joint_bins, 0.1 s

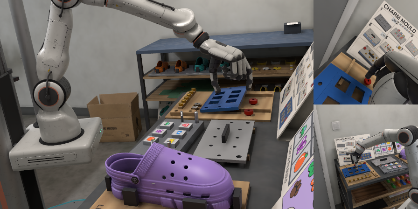R joints -3 13 103 -44 33 42, 720 -10 866, 9 -4 -100, 93 -35 10, 59, tips 22 11 176, 21 122 178, 9 62 105, -14 57 94, -30 56 84. Torso joints 333. Base. Camera 481 -1199 1224, -3 95 -31, 99 0 -11

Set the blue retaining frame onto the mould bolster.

127 128 130 124 128 134 110 128 128 128 128 128 128 128 128 128 128 128 128 128 128 128 128 128 128 128
